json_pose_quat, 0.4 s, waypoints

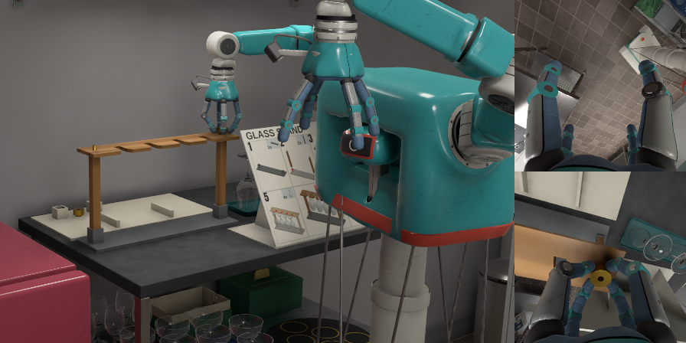R 176 -576 250, -1 0 -100, -96 29 1, 27, tips 0 -19 123, 20 0 123, 0 21 123, -20 0 123. L 436 398 436, 0 0 -100, 0 -100 0, 126, tips 0 73 123, 73 0 123, 0 -73 123, -73 0 123. Base. Camera 1047 1418 656, -43 -87 -23, -90 43 3
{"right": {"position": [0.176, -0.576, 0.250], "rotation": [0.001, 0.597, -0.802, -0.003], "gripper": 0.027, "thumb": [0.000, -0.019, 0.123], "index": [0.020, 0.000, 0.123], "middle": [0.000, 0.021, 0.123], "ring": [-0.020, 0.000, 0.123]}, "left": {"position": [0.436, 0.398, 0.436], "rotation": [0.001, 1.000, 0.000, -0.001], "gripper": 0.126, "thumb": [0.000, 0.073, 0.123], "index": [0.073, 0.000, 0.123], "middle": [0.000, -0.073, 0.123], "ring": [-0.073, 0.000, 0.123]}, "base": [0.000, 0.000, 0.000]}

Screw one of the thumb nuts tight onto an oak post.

{"right": {"position": [0.176, -0.577, 0.250], "rotation": [0.001, 0.411, -0.911, -0.004], "gripper": 0.010, "thumb": [0.000, -0.011, 0.119], "index": [0.008, 0.000, 0.117], "middle": [0.000, 0.008, 0.117], "ring": [-0.008, 0.000, 0.117]}}
